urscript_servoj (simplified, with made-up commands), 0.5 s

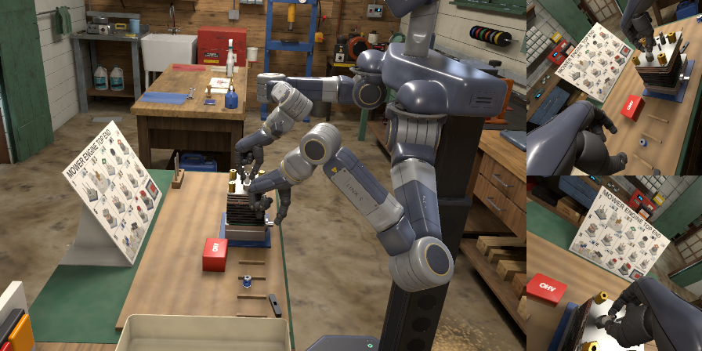R joints 6 86 -85 102 51 -105 102, 444 25 214, 0 0 -100, 97 -23 0, 0, tips 14 36 124, 16 56 125, 6 45 63, -10 42 56, -22 42 51. L joints 79 55 -60 121 74 -94 -9, 394 268 223, 0 0 -100, -82 57 0, 19, tips 14 -24 124, 15 -72 125, 6 -44 74, -10 -40 66, -21 -39 60. Torso joints 644. Base. Camera 456 1159 722, -4 -91 -41, -100 2 6
right: servoj([0.1050, 1.5067, -1.4912, 1.7780, 0.8871, -1.8374, 1.7885])
right: rq_move(255)
right: set_thumb([0.014, 0.036, 0.124])
right: set_index([0.016, 0.056, 0.125])
right: set_middle([0.006, 0.045, 0.063])
right: set_ring([-0.010, 0.042, 0.056])
right: set_little([-0.022, 0.042, 0.051])
left: servoj([1.3838, 0.9513, -1.0495, 2.1047, 1.2926, -1.6334, -0.1515])
left: rq_move(205)
left: set_thumb([0.014, -0.024, 0.124])
left: set_index([0.015, -0.072, 0.125])
left: set_middle([0.006, -0.044, 0.074])
left: set_ring([-0.010, -0.040, 0.066])
left: set_little([-0.021, -0.039, 0.060])
set_torso([0.644])
set_base([0.000, 0.000, 0.0000])

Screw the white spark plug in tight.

right: servoj([0.3831, 1.5291, -1.5009, 1.8963, 0.9954, -1.3253, 1.0715])
right: rq_move(246)
right: set_thumb([0.014, 0.034, 0.124])
right: set_index([0.015, 0.060, 0.125])
right: set_middle([0.006, 0.045, 0.064])
right: set_little([-0.022, 0.041, 0.052])
left: servoj([1.3816, 0.9562, -1.0431, 2.1034, 1.2995, -1.6356, -0.1489])
left: set_thumb([0.015, -0.024, 0.124])
left: set_index([0.015, -0.071, 0.126])
set_torso([0.642])
set_base([0.000, 0.000, 0.0004])
